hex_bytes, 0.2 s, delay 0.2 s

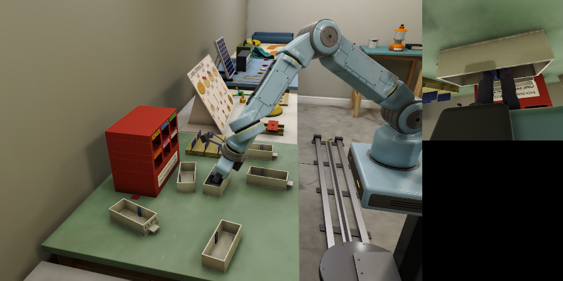R 18 519 794, -41 90 12, -30 0 -95, 10. Base. Camera 552, 0 45 89, 100 1 0

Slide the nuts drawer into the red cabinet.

800800800800800800CC4800800800
